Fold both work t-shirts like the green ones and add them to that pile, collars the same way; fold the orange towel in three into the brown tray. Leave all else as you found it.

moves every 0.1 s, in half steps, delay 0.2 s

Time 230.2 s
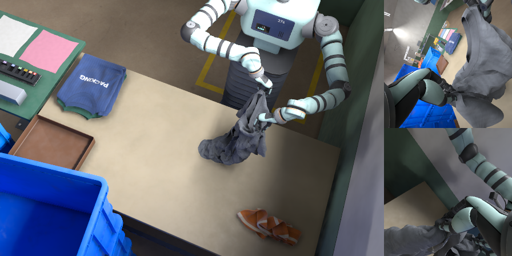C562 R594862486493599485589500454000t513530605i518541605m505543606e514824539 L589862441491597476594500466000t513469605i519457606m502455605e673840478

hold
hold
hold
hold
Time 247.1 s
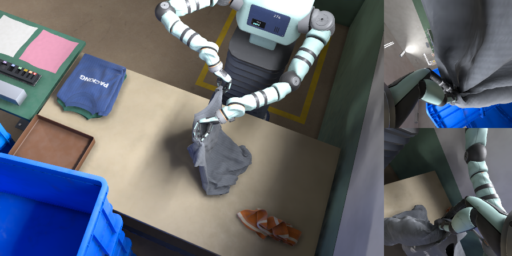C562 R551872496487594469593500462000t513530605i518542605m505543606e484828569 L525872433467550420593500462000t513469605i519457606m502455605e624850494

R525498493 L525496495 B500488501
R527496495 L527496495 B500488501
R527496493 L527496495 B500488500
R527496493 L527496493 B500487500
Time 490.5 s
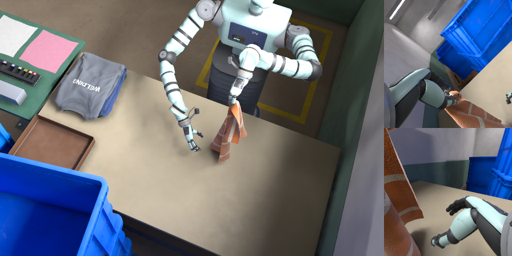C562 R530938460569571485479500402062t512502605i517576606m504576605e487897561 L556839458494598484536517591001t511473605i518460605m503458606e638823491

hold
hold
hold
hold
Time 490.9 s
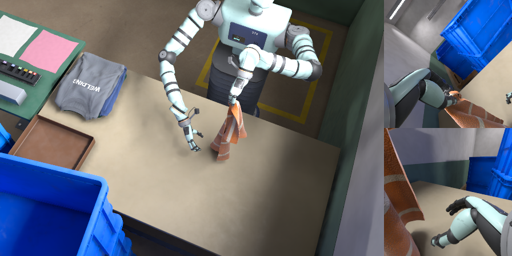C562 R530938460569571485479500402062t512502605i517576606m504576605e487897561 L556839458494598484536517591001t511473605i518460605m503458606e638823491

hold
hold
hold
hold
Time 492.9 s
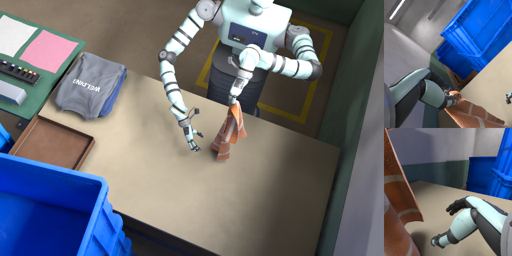C562 R530938460569571485479500402062t512502605i517576606m504576605e487897561 L556839458494598484536517591001t511473605i518460605m503458606e638823491

hold
hold
hold
hold
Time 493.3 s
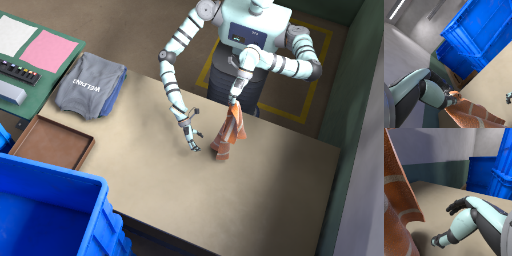C562 R530938460569571485479500402062t512502605i517576606m504576605e487897561 L556839458494598484536517591001t511473605i518460605m503458606e638823491

hold
R502494502 L501496504498500500500
Le494510497
Re492508497 L502494502e492514497
R502496502e486514496 L502496502e492516499
Re482518496 Le490518501
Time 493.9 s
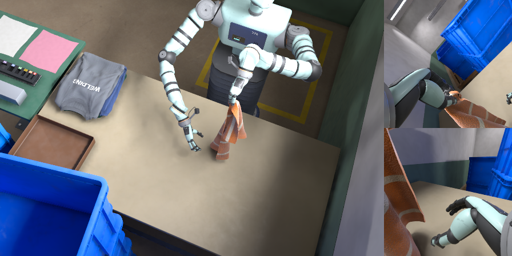C562 R530937460569571485479500402062t512502605i517576606m504576605e487898561 L556838459494598483537518591001t511473605i518460605m503458606e638824491

Re480520496 Le490520501
Re480522496 Le488520501
Re481524494 Le488522501
Re481524494 Le488522501
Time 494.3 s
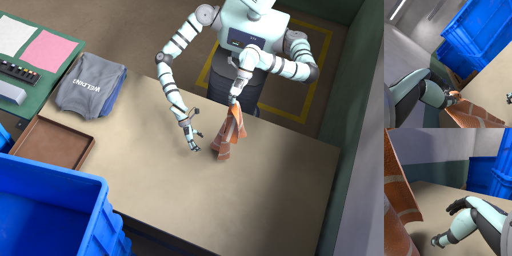C562 R530938460569571485479500402062t512502605i517576606m504576605e483901560 L556839458494598483537518591001t511473605i518460605m503458606e637828491

Re483522494 Le488522501
R502494502e487518492 Le488518499
Re491516495 L502498502e490516499
R502498502e495514495 Le492512499
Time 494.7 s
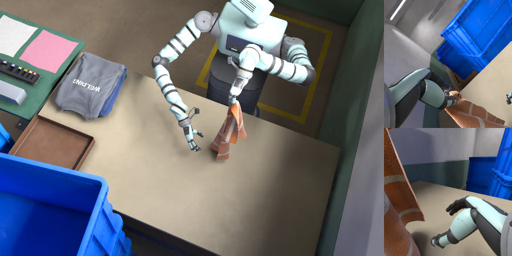C562 R530937460569571485479500402062t512502605i517576606m504576605e478907559 L556838458494598483537518591001t511473605i518460605m503458606e634832491

Re499508496
hold
hold
hold
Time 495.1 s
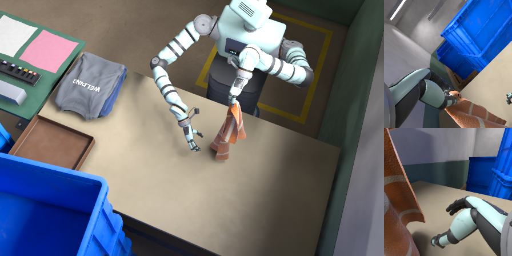C562 R530937460569571485479500402062t512502605i517576606m504576605e476909558 L556838458494598483537518591001t511473605i518460605m503458606e633834491

hold
hold
hold
hold
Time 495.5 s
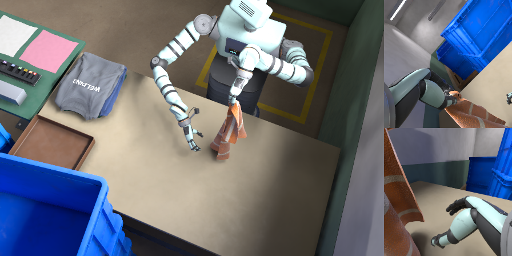C562 R530937460569571485479500402062t512502605i517576606m504576605e476909558 L556838458494598483537518591001t511473605i518460605m503458606e633834491

hold
hold
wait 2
R504500497t500502500i500498500m500496500
R507504493498498498500t500508500i500492500m500490500
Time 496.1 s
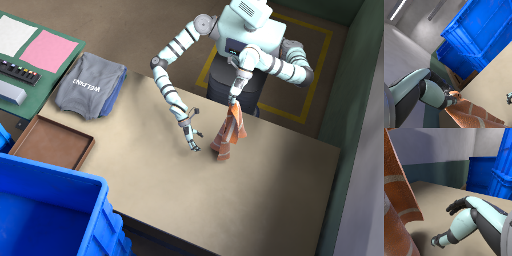C562 R530937460569571485479500402062t512502605i517576606m504576605e476909558 L556839458494598483537518591001t511473605i518460605m503458606e633834491

R510510487499494496500t500511500i500490500m500488500
R510512483499492494500t500510500i500490500m500495500
R512514481499492494500t500503500i500496500m500496500
R517518480499492494500t500503500i500497500
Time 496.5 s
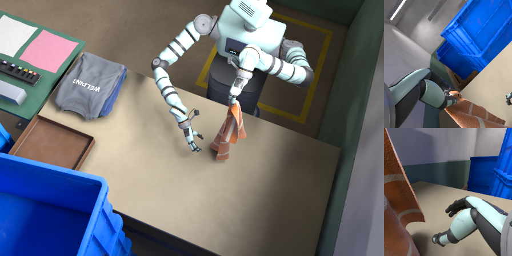C562 R531939458571569487481500402049t513508605i517570606m504568605e478910557 L556839458494598483537518591001t511473605i518460605m503458606e633834491

R519518478499490492500t500501500i500498500
R521518478499490492500t501509499i500493499m500497500
R523518481499490492500t500501500i500498500m500499500
R522516483499490494500i500501500
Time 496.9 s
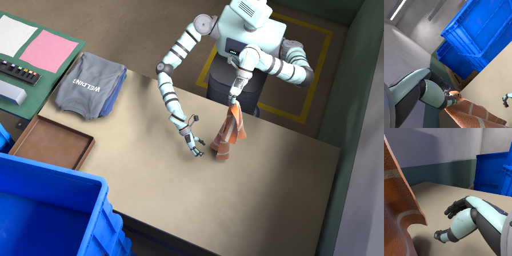C562 R534943453575565492488501401039t513513605i517565606m504564605e485914552 L556839458494598483537518591001t511473605i518460605m503458606e633834491

R524514485499490492500t500498500m500501500
R528512487499490492500t500499500
R529512490499492494500
R529510492499494496500
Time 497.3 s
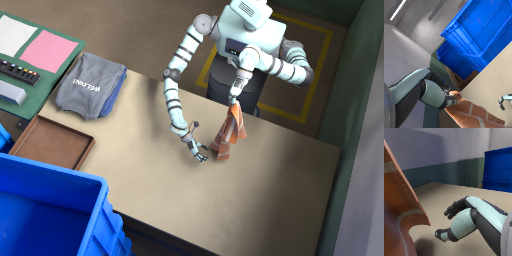C562 R539947449580560498497501400036t513515605i517563606m504563605e494917546 L556839458494598483537518591001t511473605i518460605m503458606e633834491

R529508493
R531508496
R534506498
R532504500
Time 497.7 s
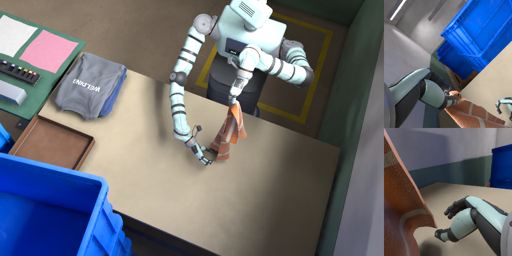C562 R546951446582557501502500400037t513515605i517564606m504564605e504917541 L556839458494598483537518591001t511473605i518460605m503458606e633834491

R530502502
R524502505
R520500504
R516498504
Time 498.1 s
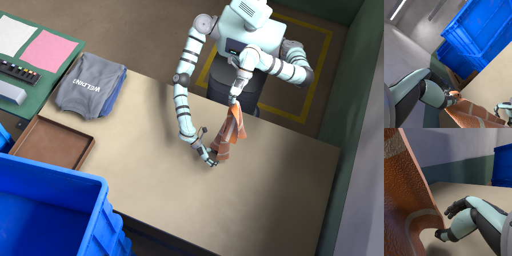C562 R552952446582557501502500400037t513515605i517564606m504564605e506918541 L556839458494598483537518591001t511473605i518460605m503458606e633834491

hold
hold
hold
hold
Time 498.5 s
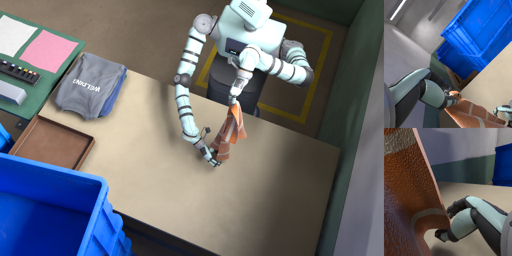C562 R555953446582557501502500400037t513515605i517564606m504564605e507919541 L556839458494598483537518591001t511473605i518460605m503458606e633834491

hold
R500496504
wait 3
Rt500506500i500494500m500495500
hold
Ri500494500m500495500
Rt500505500i500494500m500495500
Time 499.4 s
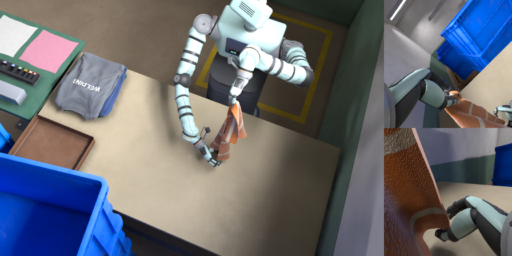C562 R555953446582557501501500400032t513517605i517561606m504562605e507919541 L556839458494598483537518591001t511473605i518460605m503458606e633834491

Rt500505500i500494500m500495500
Ri500494500m500495500
Rt500504500i500494500m500495500
Rt500505500i500494500m500495500
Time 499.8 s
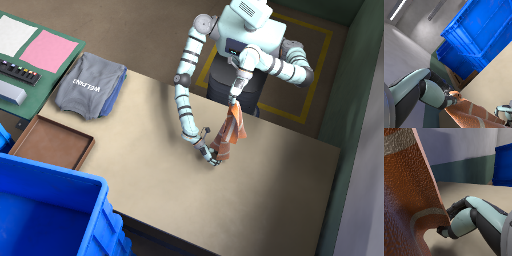C562 R555953446582557501501500400019t513523605i517554606m504556605e507919541 L556839458494598483537518591001t511473605i518460605m503458606e633834491

Rt500505500i500494500m500495500
Rt500505500i500493500m500495500
Rt499505500i500493500m500495500
Rt499505500i500493499m500495500
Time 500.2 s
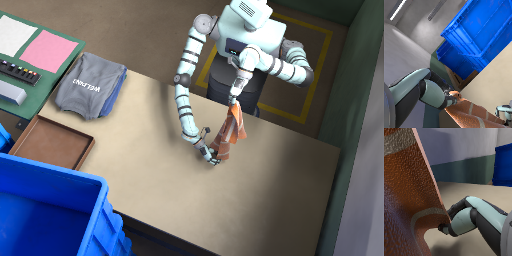C562 R555953446582557501501500400008t513528605i517547606m504550605e507919541 L556839458494598483537518591001t511473605i518460605m503458606e633834491

Rt500506500i500493498m500495500
Rt500507499m500495500
Rt500504499i500497499m500494500
Rm500494499
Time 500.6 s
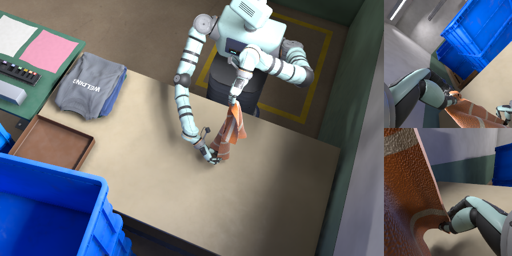C562 R555953446582557501501500400001t513530606i518543606m504545606e507919541 L556839458494598483537518591001t511473605i518460605m503458606e633834491

Rt501516495i499490496m500496497
Rt503528489i498484493m500493495
Rt504536482i497479489m501490493
Ri496479489
hold
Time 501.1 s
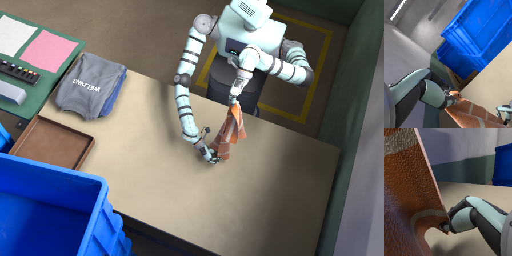C562 R555953446582557501501500400000t513531606i518542605m503541605e507919541 L556839458494598483537518591001t511473605i518460605m503458606e633834491

Rm502493496
hold
hold
hold
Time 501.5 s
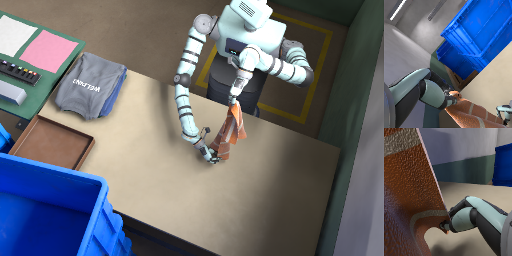C562 R555953446582557501501500400000t513533605i518541605m502539604e507919541 L556839458494598483537518591001t511473605i518460605m503458606e633834491

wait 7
R493494507500502502500 L504496502
R484492512500502504500 L508496499502500502500
R478492515499502506500 L512496497501500504500
R476492515499504506500 L515498496501500504500
R472488517499504506500 L517498494501500504500
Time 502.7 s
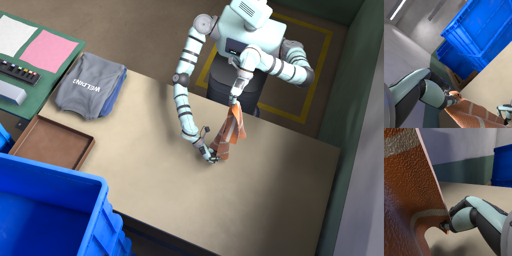C562 R553952447581559500500500400000t513533605i518541605m502539604e503919543 L557839458493598484536518591001t511473605i518460605m503458606e635835490

R465484520499504508500e458488517 L517498494501500504500
R461484523499506510500 L519498492501500504500
R457482525499506510500 L521496493503500504500
R454478527501506512500 L523498491503500506500
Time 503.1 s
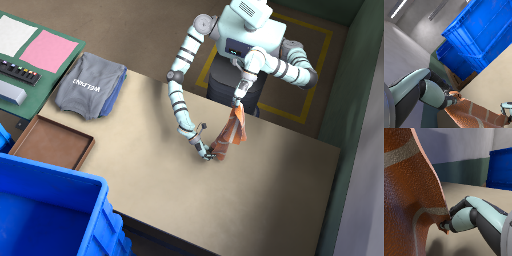C562 R547951450578563497497499400000t513533605i518541605m502539604e496918546 L560839456490598485536518592001t511473605i518460605m503458606e638836490

R450474526501508512500 L526498489503500508500
R448474528499508512500 L526498489503500508500
R446472530498508514500 L528500489503500506500
R446470530500506514500 L526502489503500506500
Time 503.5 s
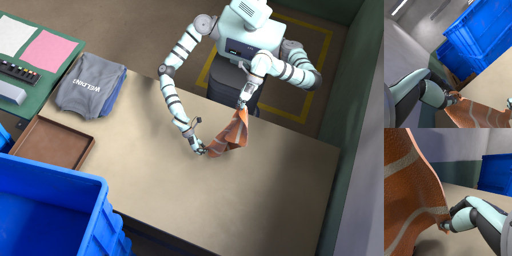C562 R536947455572569493492498400000t513534605i518541605m502539604e485914552 L564839454485598487535518592001t511473605i518460605m503458606e643838488

R448468530500506514500 L526504489503500508500
R448466528500508514500 L526508489503500508500
R448464528500508514500 L526512489505500507500
R450462528500508514500 L526516489503500506500
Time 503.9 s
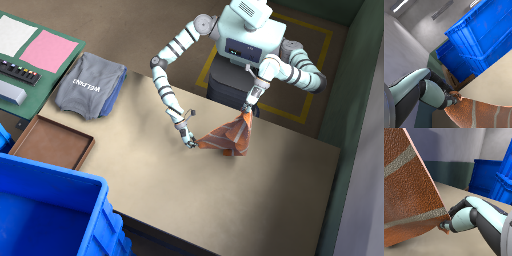C562 R524941461563577488486496401000t512534605i519541605m502539604e475908559 L570840451479597489534518592001t511473605i518460605m503458606e650841487

R452458526500508514500 L524518489503500508500
R452456526500506514500 L519518490503500508500
R453456524500506514500 L519520490503500506500
R457456525500508514500 L517522494503500506500
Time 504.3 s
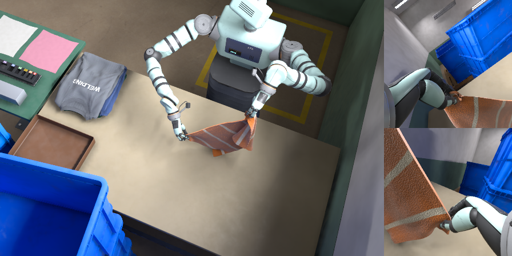C562 R512934466554583484480494402000t512534605i519542605m502539604e468901566 L575844448473596492533517593001t511473605i518460605m503458606e656846487

R459454525500508514500 L517522494503500508500
R459450523500506514500 L515524494503500508500
R459448521500506514500 L515526492503500506500
R461446521501508512500 L513530494503500506500
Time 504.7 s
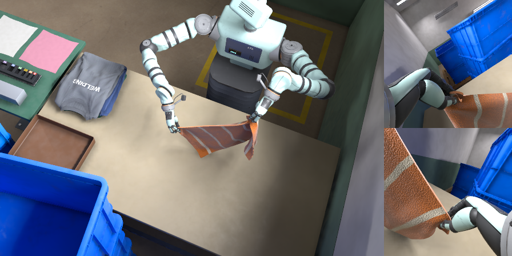C562 R501925471543588481475492403000t512534605i519542605m502539604e463893572 L578850446468594494533517593001t511473605i518460605m503458606e662851486

R463444522503508512500 L511532495503500508500
R465444522502506514500 L508534497503500508500
R467442520500506514500 L506534497503500506500
R470442518502508514500 L504534497505500507500
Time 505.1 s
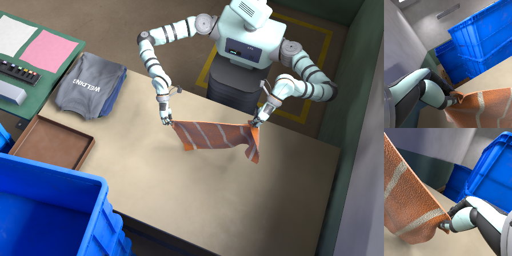C562 R492913476533592480471489405000t512534605i519542605m502539604e460884577 L580857444462592496532516593001t511473605i518460605m503458606e667856486

R472440517502508514500 L500534498505500509500
R476440517502508514500 L498534500503500508500
R478444515502506514500 L498534502503500508500
R480446514502506514500 L496532501503500508500
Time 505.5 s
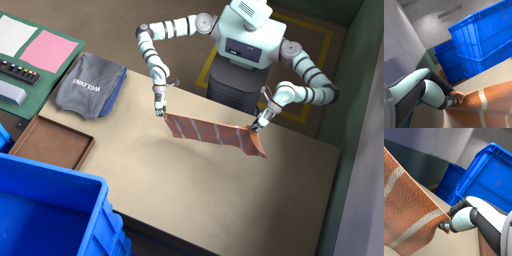C562 R484901480521595479467487406000t512534605i519542605m502540604e459876580 L581865443457590499531515594001t511473605i518460605m503458606e671862487

R484450512503506512500 L494530501501500506500
R487454510501506510500 L494526503501500504500
R489458511501506510500 L494524503503500504500
R491462509501504508500 L494520503503500504500
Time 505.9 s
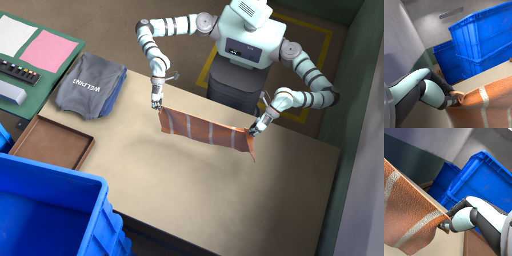C562 R479890482510597480464485408000t512534605i519542605m502540604e459869581 L579873443452588501530516594001t510473605i518460605m503458606e673867487

R493468507501502508500 L496518503501500504500
R495474505501502506500 L496514503500500504500
R497478506501502504500 L496510503
R500486504
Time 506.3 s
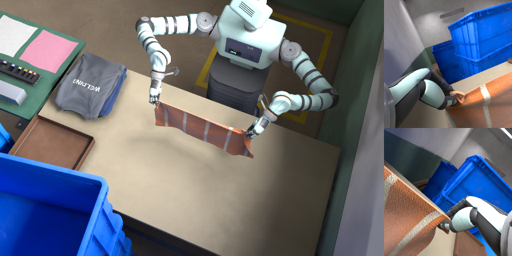C562 R476882484503598480462483409000t512534605i519542605m502540604e459865581 L577878443449586503529515595001t510473605i518460605m503458606e674870487

hold
L502496502
hold
hold
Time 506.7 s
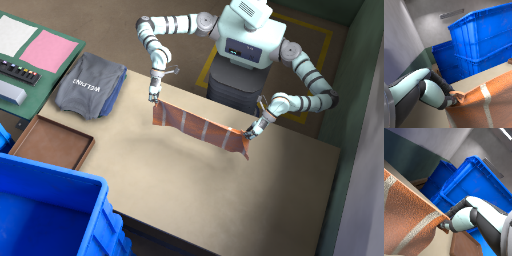C562 R476880484501598481462483409000t512534605i519542605m502540604e460864581 L577880443448585502529515594001t510473605i518460605m503458606e674871486

hold
hold
hold
hold
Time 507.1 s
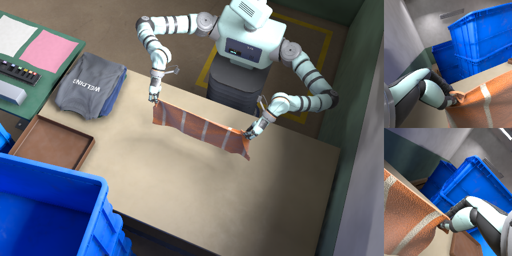C562 R476880484501598481462483409000t512534605i519542605m502540604e460864581 L577880443448585502529515594001t510473605i518460605m503458606e674871486

hold
hold
hold
hold
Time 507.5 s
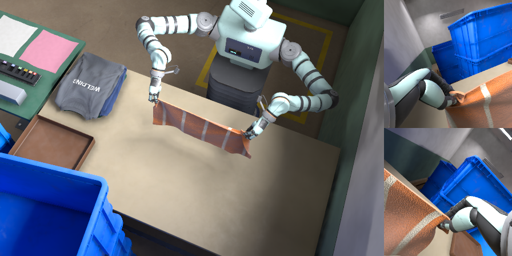C562 R476880484501598481462483409000t512534605i519542605m502540604e460864581 L577880443448585502529515594001t510473605i518460605m503458606e674871486

hold
hold
hold
hold
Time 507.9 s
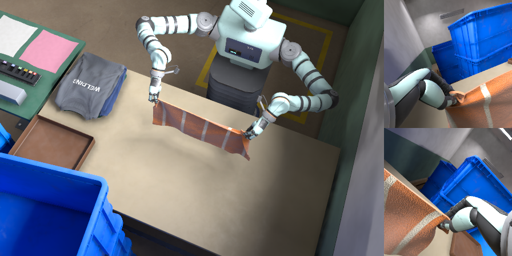C562 R476880484501598481462483409000t512534605i519542605m502540604e460864581 L577880443448585502529515594001t510473605i518460605m503458606e674871486

hold
hold
hold
hold
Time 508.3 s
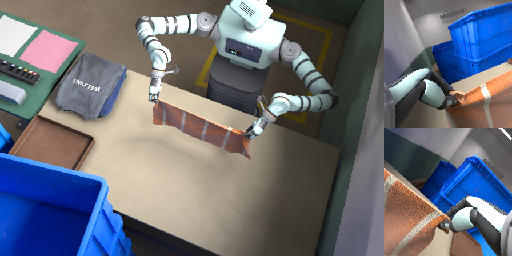C562 R476880484501598481462483409000t512534605i519542605m502540604e460864581 L577880443448585502529515594001t510473605i518460605m503458606e674871486

hold
hold
hold
hold
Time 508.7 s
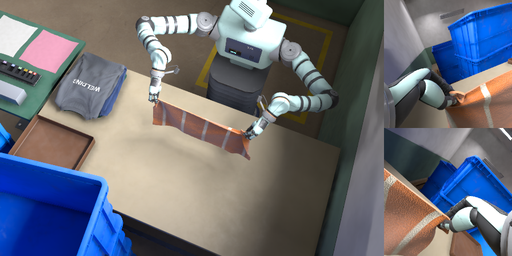C562 R476880484501598481462483409000t512534605i519542605m502540604e460864581 L577880443448585502529515594001t510473605i518460605m503458606e674871486

hold
hold
hold
hold
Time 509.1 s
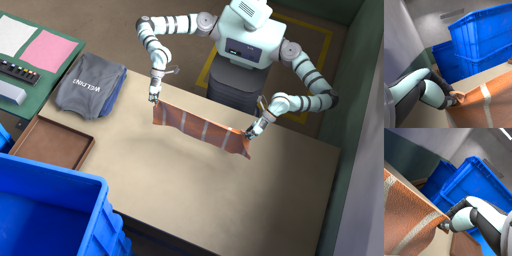C562 R476880484501598481462483409000t512534605i519542605m502540604e460864581 L577880443448585502529515594001t510473605i518460605m503458606e674871486

R503498492 L505498493
R506498483 L506498483
R507500477 L509500477
R507502473 L509502473
R508504471498502500500 L510504469
